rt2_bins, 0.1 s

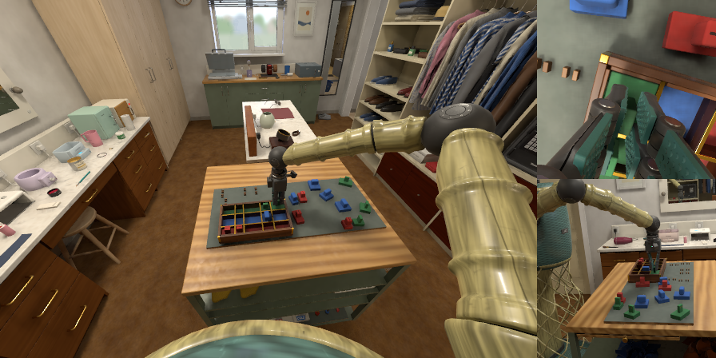R 749 19 92, 0 -1 -100, -98 -22 0, 11. Base. Camera 136 8 720, 77 7 -64, 9 -100 0

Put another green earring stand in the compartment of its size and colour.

0 128 128 124 128 128 128 255 128 128 128
